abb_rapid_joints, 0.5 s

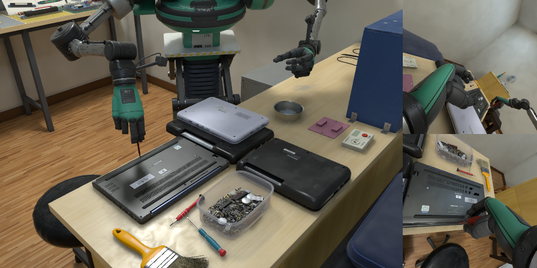R joints 48 51 -43 105 47 -77 28, 531 -233 89, -15 -7 -99, 97 17 -17, 9, tips 16 33 124, 24 58 125, 6 56 125, -10 43 56, -22 42 51. L joints -66 59 32 138 41 22 95, 363 211 207, 37 -93 -2, -93 -36 -3, 42, tips 15 -18 124, 23 -75 126, 6 -75 125, -10 -40 66, -21 -39 60. Torso joints 227. Base. Camera 1373 -137 584, -85 8 -51, 11 99 -2
T_ROB_R: MoveAbsJ [47.6,51.2,-43.2,105.4,47.3,-77.1,28.3], vmax, fine, tool0;
T_ROB_R: g_MoveTo 9.5;
T_ROB_R: Set_thumb [15.6,32.8,124.2];
T_ROB_R: Set_index [23.7,58.4,125.2];
T_ROB_R: Set_middle [5.5,56.1,124.5];
T_ROB_R: Set_ring [-9.8,43.5,55.8];
T_ROB_R: Set_little [-21.6,42.3,50.5];
T_ROB_L: MoveAbsJ [-66.3,58.5,31.5,137.7,41.1,22.1,94.9], vmax, fine, tool0;
T_ROB_L: g_MoveTo 41.8;
T_ROB_L: Set_thumb [14.5,-18.1,124.5];
T_ROB_L: Set_index [23.2,-74.8,125.6];
T_ROB_L: Set_middle [5.9,-74.9,125.4];
T_ROB_L: Set_ring [-10.2,-40.4,66.1];
T_ROB_L: Set_little [-21.4,-38.8,59.6];
Set_torso [227.3];
Set_base [0.0,0.0,0.0];

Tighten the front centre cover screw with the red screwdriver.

T_ROB_R: MoveAbsJ [47.3,44.9,-43.2,105.6,32.8,-92.9,60.4], vmax, fine, tool0;
T_ROB_R: g_MoveTo 0.6;
T_ROB_R: Set_thumb [18.7,48.8,119.1];
T_ROB_R: Set_index [21.8,49.0,122.1];
T_ROB_R: Set_middle [5.6,53.1,123.3];
T_ROB_R: Set_ring [-9.9,43.6,55.7];
T_ROB_R: Set_little [-21.2,42.4,50.5];
T_ROB_L: MoveAbsJ [-66.2,58.5,31.5,137.7,41.1,22.0,94.8], vmax, fine, tool0;
T_ROB_L: g_MoveTo 42.0;
T_ROB_L: Set_thumb [14.6,-18.2,124.5];
T_ROB_L: Set_index [23.2,-74.9,125.5];
T_ROB_L: Set_middle [5.9,-75.0,125.4];
T_ROB_L: Set_ring [-10.2,-40.5,65.6];
T_ROB_L: Set_little [-21.1,-38.8,59.6];
